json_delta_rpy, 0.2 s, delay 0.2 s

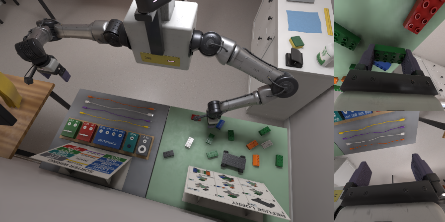R 315 -450 435, 0 0 -100, 0 -100 0, 94. L 229 325 47, 0 0 -100, -97 -26 0, 62. Camera 689 230 1110, -40 -16 -90, -23 97 -7

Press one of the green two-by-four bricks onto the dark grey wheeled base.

{"right": {"position": {"x": -0.1, "y": 0.0, "z": 0.0}}, "left": {"position": {"x": 31.2, "y": 27.4, "z": 10.0}, "rotation": {"roll": 0.0, "pitch": 0.0, "yaw": 11.1}, "grip": 0.56}}
